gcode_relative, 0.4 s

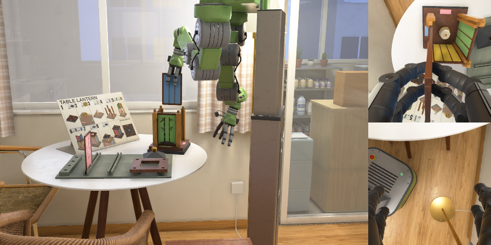R 158 -364 767, 30 18 -94, 52 -86 0, 126, tips 18 -74 147, 18 74 147, -18 74 147, -18 -74 147. L 410 -284 1073, 22 3 -97, -11 99 0, 0, tips 19 7 146, 18 -7 146, -18 -7 146, -18 7 146. Base. Camera -265 1619 1295, 30 -93 -21, -95 -30 0

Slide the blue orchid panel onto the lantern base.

T2 G91 G1 X2.0 Y1.4 Z-15.8 A-1.8 B0.5 C0.5 S0.0
